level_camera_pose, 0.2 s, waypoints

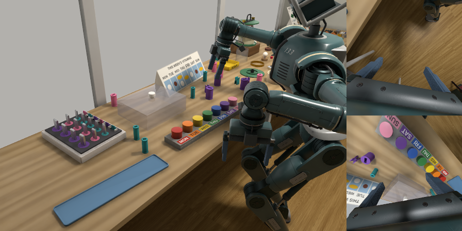R 184 469 1216, -25 97 -4, 14 0 -99, 110. L 214 532 673, -1 100 0, 99 1 -16, 110. Base. Camera 685, 0 50 87, 100 0 0
R546617554475597496514500401110 L554633418499600500599501484110 B500500500

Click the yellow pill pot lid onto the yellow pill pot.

R552618566484599498513500401110
